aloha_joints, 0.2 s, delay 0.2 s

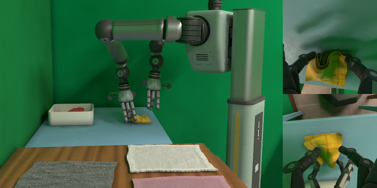R joints 96 -1 -108 114 -69 -9 74, 359 76 86, 10 9 -99, -63 78 1, 37, tips 0 -28 145, 23 103 129, 0 27 146, -23 103 129. L joints 93 30 -118 105 -62 1 -61, 459 138 25, -9 -6 -99, 72 -69 -2, 60, tips 0 41 145, 23 -95 135, 0 -37 147, -23 -96 135. Torso joints 719. Base. Camera -614 1600 425, 55 -82 -15, -83 -56 0
[1.619, 0.531, -2.063, 1.826, -1.076, 0.025, -1.065, 0.48, 0.000, 0.041, 0.145, 0.023, -0.095, 0.135, 0.000, -0.037, 0.147, -0.023, -0.096, 0.135, 1.670, -0.012, -1.888, 1.992, -1.198, -0.164, 1.295, 0.29, 0.000, -0.028, 0.145, 0.023, 0.103, 0.129, 0.000, 0.027, 0.146, -0.023, 0.103, 0.129, 0.719, 0.000, 0.000, 0.000]

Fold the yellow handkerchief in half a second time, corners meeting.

[1.681, 0.557, -2.068, 1.888, -1.092, 0.056, -1.034, 0.46, 0.000, 0.040, 0.145, 0.023, -0.099, 0.132, 0.000, -0.036, 0.147, -0.023, -0.101, 0.131, 1.668, -0.013, -1.890, 1.990, -1.196, -0.166, 1.294, 0.30, 0.000, -0.028, 0.145, 0.023, 0.103, 0.129, 0.000, 0.027, 0.146, -0.023, 0.102, 0.130, 0.720, 0.000, 0.000, 0.000]
